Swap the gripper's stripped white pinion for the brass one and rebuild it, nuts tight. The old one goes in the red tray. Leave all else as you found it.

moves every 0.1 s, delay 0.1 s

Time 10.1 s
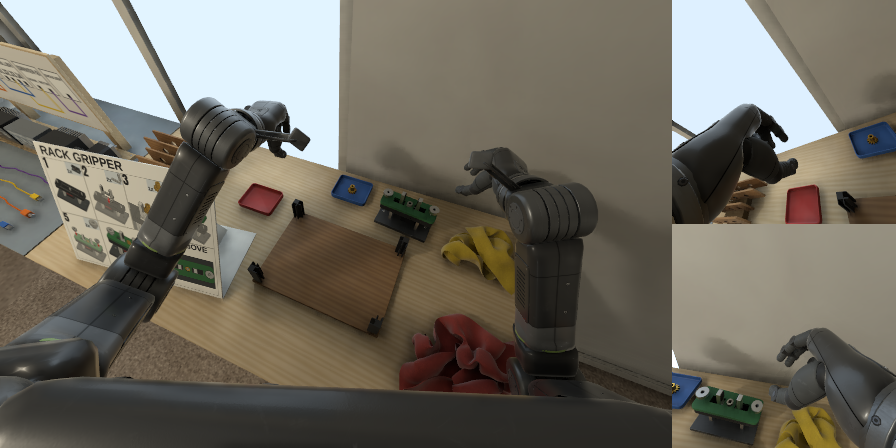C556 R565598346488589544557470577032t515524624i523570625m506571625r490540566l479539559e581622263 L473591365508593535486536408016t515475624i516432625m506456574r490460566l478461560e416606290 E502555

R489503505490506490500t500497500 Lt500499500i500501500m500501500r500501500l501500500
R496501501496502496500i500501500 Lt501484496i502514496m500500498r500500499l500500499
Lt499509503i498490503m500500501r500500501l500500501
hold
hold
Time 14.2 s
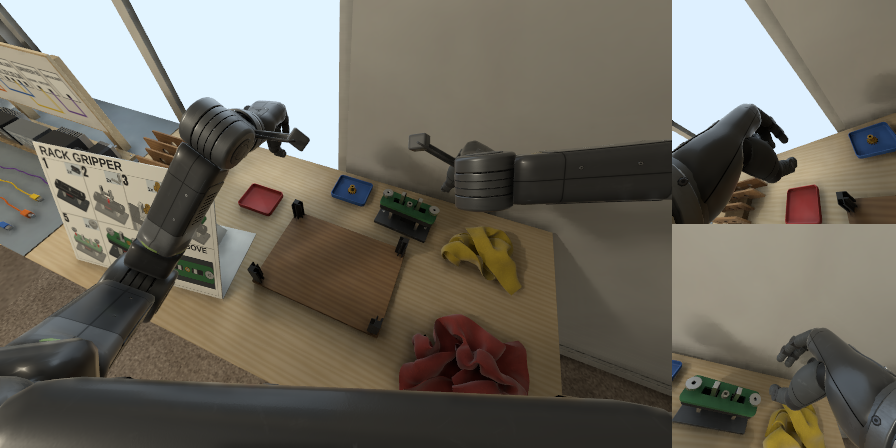C556 R562601348503595532562473574035t515522624i524572625m506572625r490540566l479539559e614534290 L472591364508593535485536408013t515473624i515434625m506456574r490460566l479461560e416606290 E502555

R499517503492527505500e474507526
R499521504490533506500e472512527
R499522504489535506500
R500522504489536506500
R500522503489535507500
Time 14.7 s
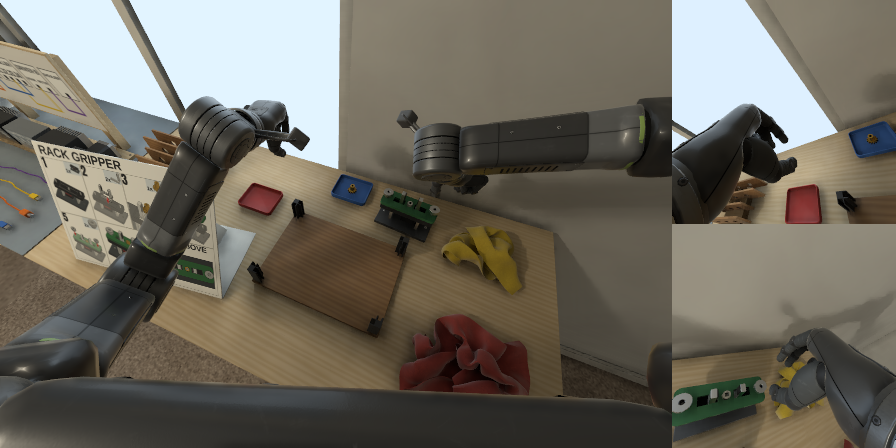C556 R562611349505599513594491533035t515522624i524572625m506572625r490540566l479539559e602540301 L472591364508593535486536408013t515473624i515434625m506456574r490460566l479461560e416606290 E502555

R501523503489534507500
R501522502492526505500e483517511
R501520501495516503500
R500513500498507501500
hold
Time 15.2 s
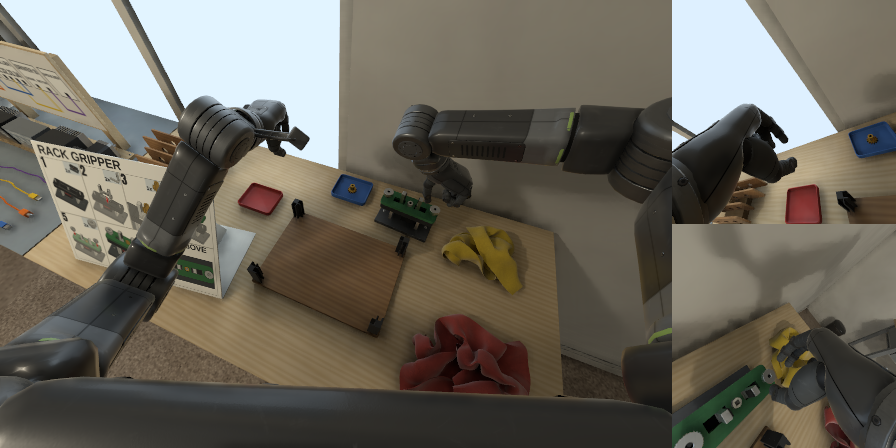C556 R562622350500600499600500494035t515522624i524572625m506572625r490540566l479539559e595549306 L472590364508593535486536408013t515473624i515434625m506456574r490460566l479461560e416606290 E502555

R500499499501500500500
hold
hold
R501506500
R502513501
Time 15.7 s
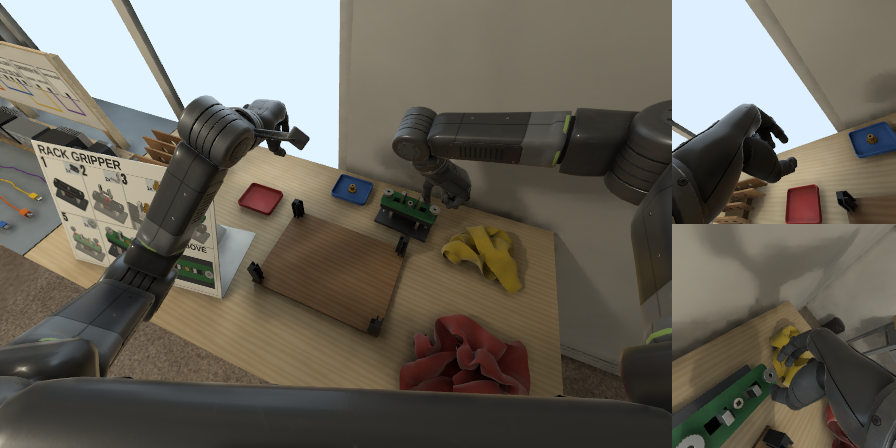C556 R562623350500600500600500494035t515522624i524572625m506572625r490540566l479539559e595549306 L472590364508593535485536408013t515473624i515434625m506456574r490460566l479461560e416606290 E502555

R501517500
R500515500
R500512499
R500508499t500502500i500497500m500497500
R500504499t500505500i500495500m500495500
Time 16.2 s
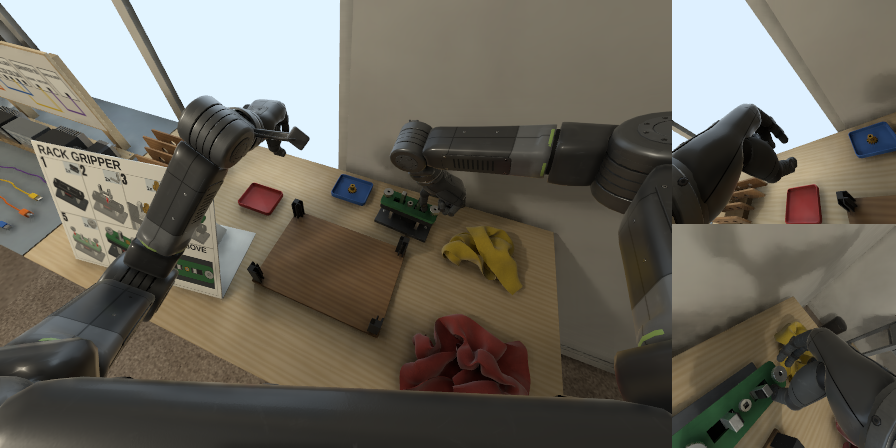C556 R562630350500600500600500494035t515522624i524571625m506571625r490540566l479539559e594553306 L472590364508593535485536408013t515473624i515434625m506456574r490460566l479461560e416606290 E502555

Ri500495500m500495500
Rt500504500i500495500m500495500
Rt500503500i500495500m500495500
Rt500503500i500495500m500495500
Rt500504500i500495500m500499500
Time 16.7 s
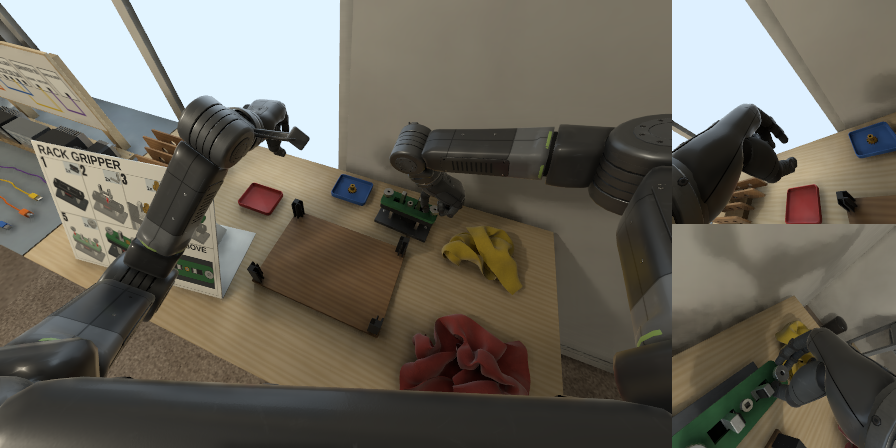C556 R562630350500600500600500494021t515528624i524563626m506564626r490540566l479539559e593554306 L472590364508593535485536408013t515473624i515434625m506456574r490460566l479461560e416606290 E502555

Rt500504500
Rt500502499i500498499m500497499
R499499499t500506498i499496498m500494498r500500498l500500498
R499499499500497500500t501507498r500500497
R499499499500479500500i499495499m500494498l501500497e508491496
R499498499500459500500t501508498r500500497
R500498499500446500500t500508498m500494498r500500497l501501497
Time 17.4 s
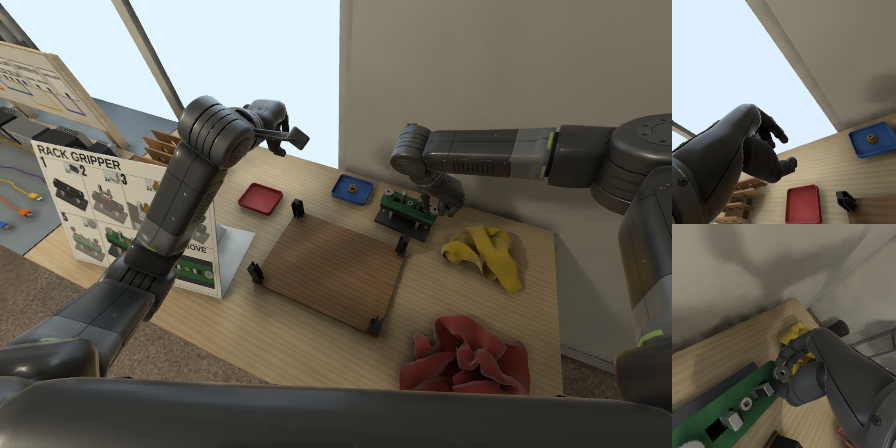C556 R562631350500600500599500513018t516529624i524562625m506563625r490540563l479539557e597551305 L472591364508593535485536408013t515473624i515434625m506456574r490460566l479461560e416606290 E502555

R500499499500444500500t499509498i499495499e532486479
R500498499500444500500t499510497i499494498m500493497r500500497l500500498
R500498499500445500500l500500498e535488471
R500499498500445501500m500494498r500501497l500500498
R500499498500445501500t499508498i499496499m500496498e535498464
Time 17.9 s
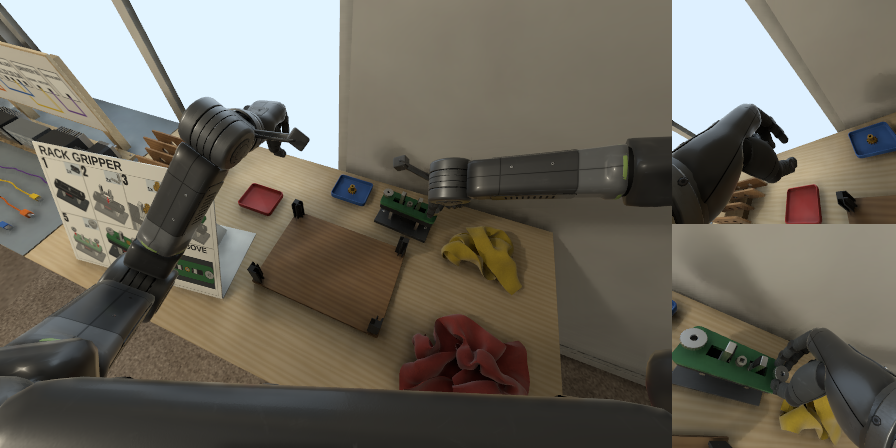C556 R562631350501600499545500589017t516529624i524561625m506563625r491540559l479540553e614545292 L472591364508593535485536408013t515473624i515434625m506456574r490460566l479461560e416606290 E502555

R500498498500445501500t500503500i500499500m500499500r500500501l500500501
R500499498500450500500t500499500i500501500m500501500
R500499499501484501500t500498500i500501500m500501500
R500499500501524501500t500497500i500501500m500501500e498518503
R500499500500549500500t500497500i500502500m500502500
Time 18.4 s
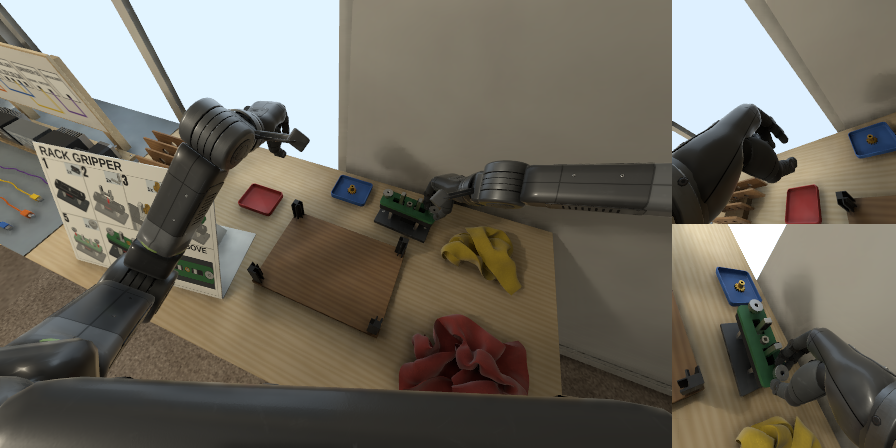C556 R562631350500600500484500599021t517528624i524563626m506565626r491540560l479540554e621547284 L472591364508593535485536408013t515473624i515434625m506456574r490460566l479461560e416606290 E502555

R500499500500556500500t500499500e475515529
R499499500500557500500
R499498500500557499500t500501500
R499498499500556499500t499500500i500502499m500501499r500500502l500500502e462508532
R500499499500556499500t498501500i500497499m500497499r499500507l500499506e460506530
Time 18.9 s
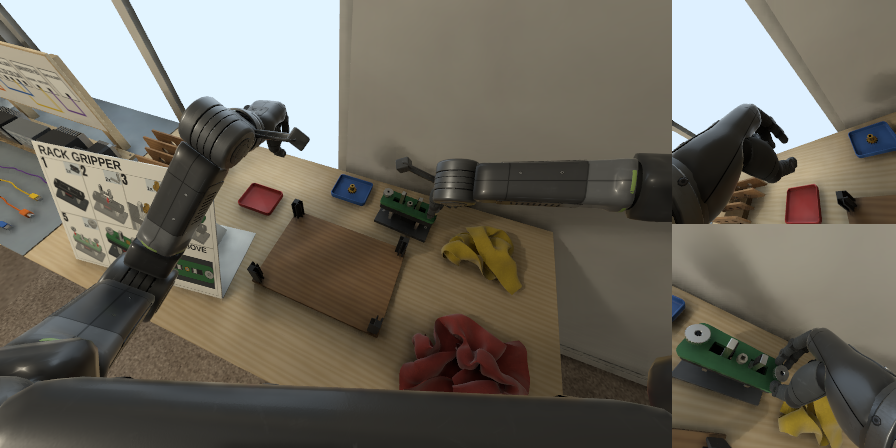C556 R562631350499600500571501570024t517527624i524565626m506567626r491540560l479540554e607553298 L472591364508593535486536408013t515473624i515434625m506456574r490460566l479461560e416606290 E502555

R500499500500557499500t499504501i500494500m500494500
R499499499499555500500t499504500i500496500m500495500
R499499499499521500500t500499500i500496500m500495500e486505508
R500499498499479500500t500503499i499499499m500497498
R500499498500452500500t501507498i499497499m500495498r500500498l501501498
